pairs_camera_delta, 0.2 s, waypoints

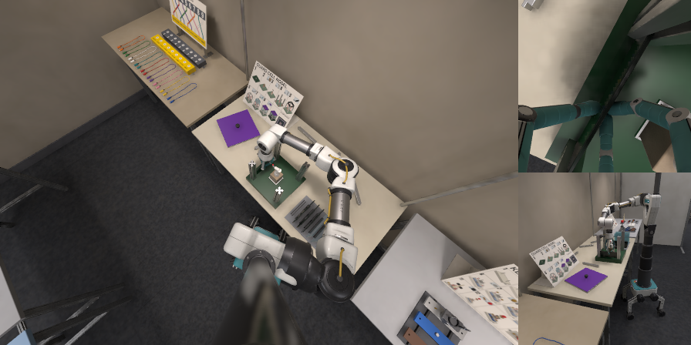R 35 -44 1151, -1 35 94, 67 70 -25, 6, tips 0 -12 199, 8 5 199, -5 5 199. Base. Head 24 69. Camera 1995, 0 -36 -93

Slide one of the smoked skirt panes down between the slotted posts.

position x=-1 y=-8 z=-21 grip=+14 thumb thumb_x=+0 thumb_y=-9 thumb_z=+0 index index_x=+9 index_y=+4 index_z=+0 middle middle_x=-12 middle_y=+5 middle_z=+0 | base forward=+0 left=+0 turn_left=+0.0
